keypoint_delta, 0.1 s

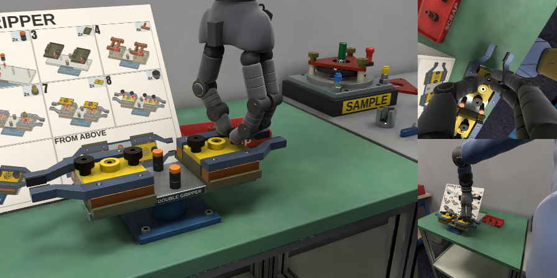R 37 241 647, 1 100 0, 76 -1 -65, 12, tips 0 -18 176, 15 16 178, -15 17 177. Camera 362, 0 38 93, 100 0 0

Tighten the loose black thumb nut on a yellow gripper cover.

R501500500513500497485500504t500518492i500486495m500487495
